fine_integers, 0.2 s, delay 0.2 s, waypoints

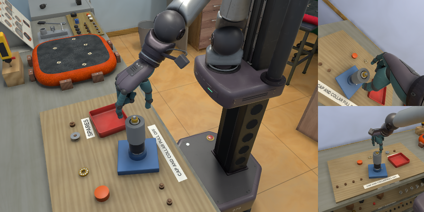R 481 229 1005, 3 1 -100, 98 19 3, 46, tips 15 5 125, 15 88 125, 6 43 74, -10 40 66, -22 39 60. Camera 596 759 1478, -25 -72 -65, -94 34 0
48131,22860,100509,19895,24110,354,4595,1525,491,12469,1536,8827,12542,622,4345,7426,-996,4003,6579,-2161,3875,5959

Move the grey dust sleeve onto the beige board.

48098,22811,99873,19910,24108,319,4591,1536,459,12476,1539,8846,12541,624,4362,7369,-1001,3998,6570,-2136,3871,5966
